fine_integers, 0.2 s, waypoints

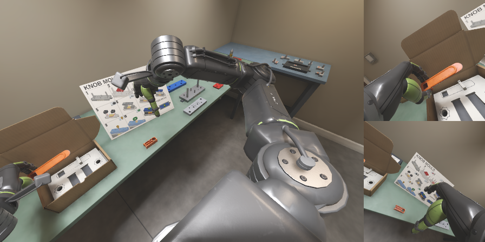R 443 -198 1129, 9 0 -100, 100 0 9, 96, tips 15 -12 123, 23 106 124, 6 106 125, -10 40 66, -21 39 59. L 541 206 975, 50 -9 -86, -86 -17 -48, 26, tips 15 -25 124, 24 -66 125, 6 -66 125, -10 -43 56, -22 -41 51. Base. Head -40 46. Camera 85 -52 1425, 53 -45 -72, -64 -77 0
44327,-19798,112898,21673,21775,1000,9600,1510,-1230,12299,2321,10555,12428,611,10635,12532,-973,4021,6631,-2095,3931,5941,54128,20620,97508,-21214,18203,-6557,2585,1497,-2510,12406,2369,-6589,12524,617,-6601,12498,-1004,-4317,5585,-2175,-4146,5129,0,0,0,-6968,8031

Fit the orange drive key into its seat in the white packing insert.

44325,-19831,112899,21639,21792,1014,9600,1492,-1200,12307,2261,10568,12423,618,10636,12531,-979,4037,6637,-2072,3937,5933,55699,19606,94916,-21115,18214,-6927,1107,1605,-4214,12008,2259,-5745,12304,642,-5878,12281,-1017,-4347,5560,-2103,-4059,5210,-1,-1,0,-6964,8030
